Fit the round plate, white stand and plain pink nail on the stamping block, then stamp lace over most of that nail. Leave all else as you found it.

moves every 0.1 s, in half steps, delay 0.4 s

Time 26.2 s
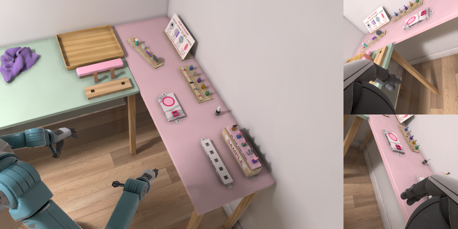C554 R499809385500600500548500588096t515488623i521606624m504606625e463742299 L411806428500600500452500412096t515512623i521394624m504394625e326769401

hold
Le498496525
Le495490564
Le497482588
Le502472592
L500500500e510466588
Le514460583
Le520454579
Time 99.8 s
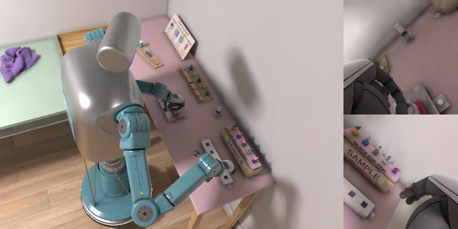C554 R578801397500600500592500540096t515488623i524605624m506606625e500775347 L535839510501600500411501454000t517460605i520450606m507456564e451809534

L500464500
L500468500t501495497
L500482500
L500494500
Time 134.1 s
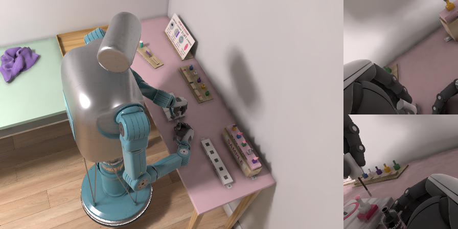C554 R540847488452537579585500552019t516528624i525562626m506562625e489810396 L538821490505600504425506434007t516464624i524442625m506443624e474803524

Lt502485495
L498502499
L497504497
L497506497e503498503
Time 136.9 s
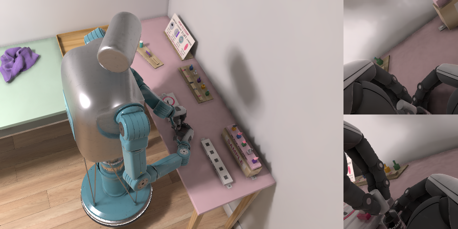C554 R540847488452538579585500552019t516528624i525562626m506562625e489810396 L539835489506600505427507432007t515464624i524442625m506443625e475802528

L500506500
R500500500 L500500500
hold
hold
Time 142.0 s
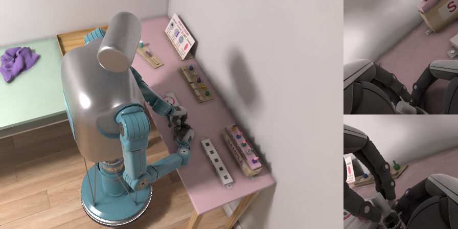C554 R540847488452537579585500552020t516527624i524562626m506563625e489810396 L539836489505600503424506436013t515467625i524440626m507439625e474803527

Lt501488496i498507497m499504497
Lt502481493i498510496m499507495
L500500500500514500500t501486496i498508498m499506498
L502500501498536499500m500506498e496496547
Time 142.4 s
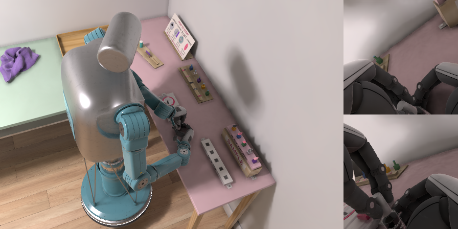C554 R540847488452537579585500552020t516527624i524562626m506563625e489810396 L539836489505600505428507431010t515467625i524442626m507443626e474803526

L501500503498566499500i498508497
L501502503500594500500t502485495i498508497m500506497
L501502503500610500500t502483494i498509497m500507497e493460626
L499502502499616502500t502481493i498509496m499507496
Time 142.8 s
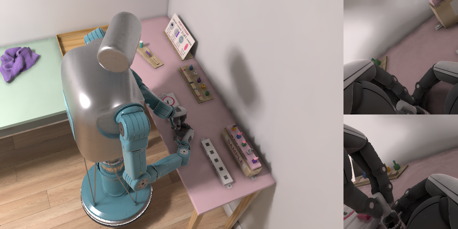C554 R540847488452537579585500552020t516527624i524562626m506563625e489810396 L539836489506600504420507441007t515465624i524443626m506443625e474802531

L499502502497616501500i498510496
L499504502497612501500e533412589
L501502503497602501500m500507497
L501502503497586501500
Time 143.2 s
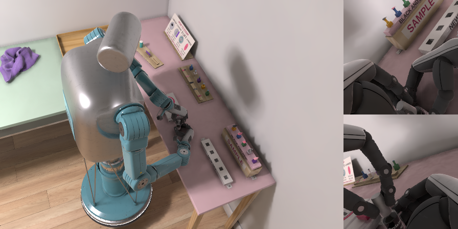C554 R541847488452537579585500552019t516527624i524562626m506563625e489810396 L539836489507600500401507513007t515465624i524443626m506443625e473795555

L502502501497574501500
L502502501498568499500
L504502501500568500500
L504502501500570500500
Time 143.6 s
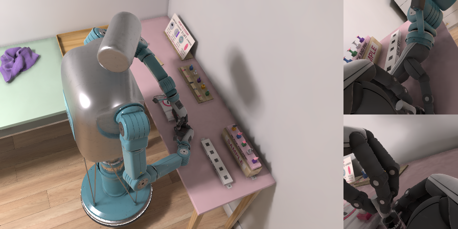C554 R540847488452537579585500552020t516527624i524562626m506563625e489810396 L539837489505600495431507572006t515464624i524443625m506443625e479780567

L503502499499572502500e521524457
L501502498499584502500
L501502498499602502500
L501502496497600501500
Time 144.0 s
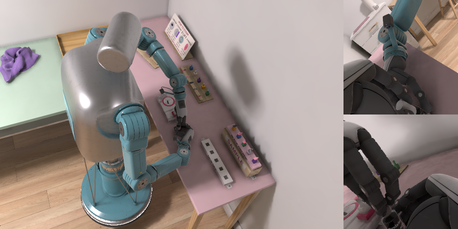C554 R541847488452537579585500552019t516528624i524562626m506563625e489810396 L540837490502600493482507598006t515464624i524443626m506443625e491768566

L499502496500580500500t501484494
L499500497500550500500t500492498i499505499m500503499
L499500497502524501500t500500499i500499500m500499500
L497500497502492501500t500501500
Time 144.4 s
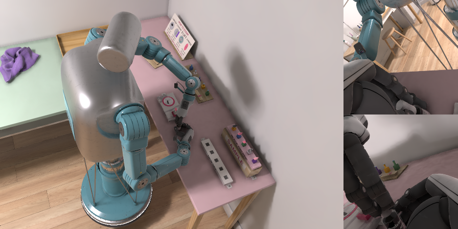C554 R541847488452537579585500552020t516528624i524562626m506563625e489810396 L540837489497600493547508588006t515464624i524443626m506443625e500770550

Rt500519494i498489496 L496502499502462501500t500501500i500498500m500498500
L497502501501430503500t500501500i500498500m500498500e457512576
L497502501501402503500t500502500i500497500m500496500
L496502501500398500500t500506500i499493500m500494500e439504591
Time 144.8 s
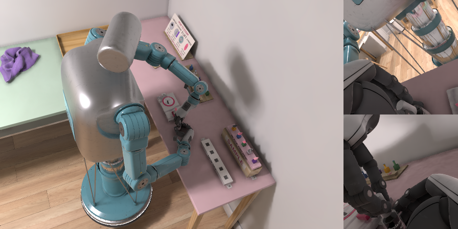C554 R541847488452537579585500552020t516528624i524562626m506563625e489810396 L540837489496600494563507578010t515466624i525442626m506442625e503770543

L496500501498410499500i499494500
L498498499498420499500t500503500
L498500499500422500500e457516532
L497500497497424501500
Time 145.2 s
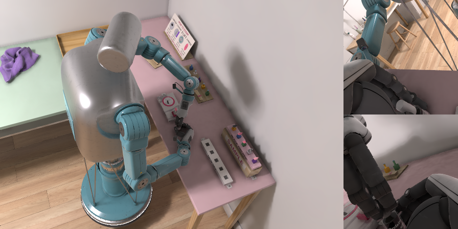C554 R541847488452537579585500552019t516528624i525562626m506563625e489810396 L540837489499600494505506600016t515469624i524438626m506438625e493771561

L499500497497424501500
L501500498500418500500
L502500501503406499500
L504500501503394499500
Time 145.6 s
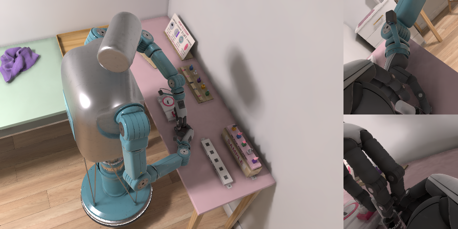C554 R541847488452537579585500552019t515528624i525562626m506563625e489810396 L539837489503600494449507586023t515472624i524434626m506435625e484774568

L504500499501386498500
L503500499500382500500e488570388
L500500500502382501500e508548378
L500500500504392501500t500495500i500506500m501504500
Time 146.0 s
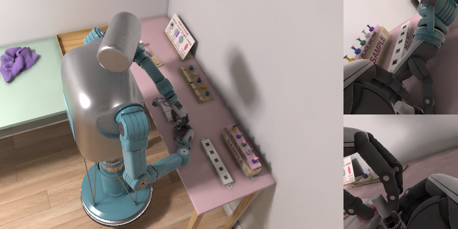C554 R541847488452537579585500552019t515528624i525562626m506563625e489810396 L539837489505600497407506535023t515472624i524434626m506435625e473791560

L499500497504414501500t500494500m501505500
L499502497502442501500i500507499e513504431
L499502497502472501500t500495500i500507499m500505500
Lt500496500i500506500m500505500
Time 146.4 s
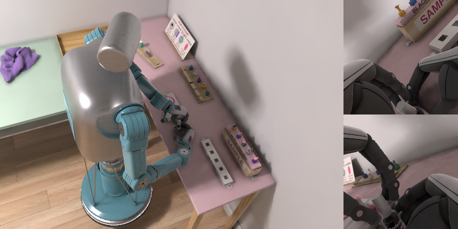C554 R541847488452537579585500552019t515528624i525562626m506563625e489810396 L540836489506600502411506454021t515471624i524435626m506435625e472802536

Lt500501500i499500500m500505500
Lt501494498i499502499m499502499
L500502500t501487495i499506497m499504497
Lt502483494i499508497m499506496
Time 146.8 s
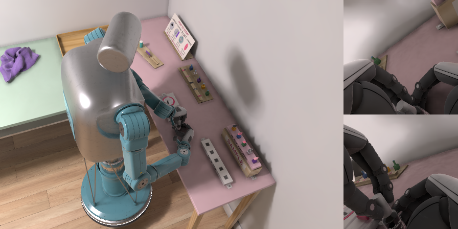C554 R541847488452537579585500552019t515528624i525562626m506563625e489810396 L539837489505600504427506432010t515466625i524442626m507441626e474802527

L500500500500506500500t501487496i499507498m500505497
L499500502500526500500t501487496i498507498m500506498
L501500503500542500500
L499500502500542500500
L499500502500536500500t501484495i499508497m499507497
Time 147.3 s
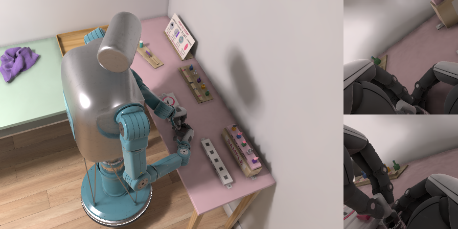C554 R541847488452537579585500552019t515528624i525562626m506563625e489810396 L539837489505600504426506433007t515464624i524442625m506442625e474802527

L502500501500534500500t501484494i499509496e500490544
L502500501500534500500t501483494m500507496
L500500500500534500500t501482493i498509496m500508496
L501500503499546502500
